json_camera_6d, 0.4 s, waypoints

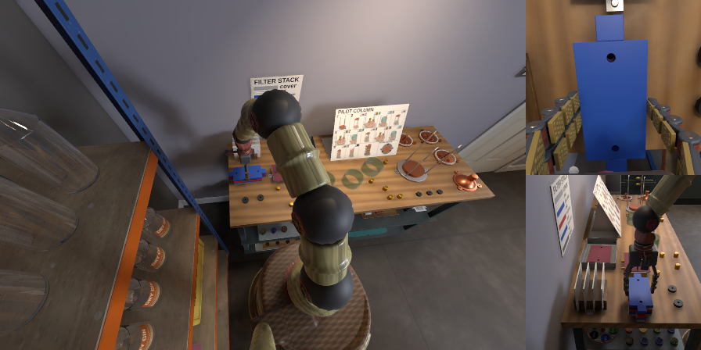R -87 -20 1048, 0 56 83, 12 83 -55, 81. Base. Camera 924, 0 -55 -83
{"arm": {"position": [-0.087, -0.020, 1.048], "rotation": [0.993, -0.098, 0.067, 0.119, 0.825, -0.552], "gripper": 0.081}, "base": [0.000, 0.000, 0.000]}

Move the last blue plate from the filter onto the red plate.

{"arm": {"position": [-0.087, -0.016, 1.055], "rotation": [0.992, -0.104, 0.068, 0.125, 0.823, -0.555], "gripper": 0.095}, "base": [0.000, 0.000, 0.000]}
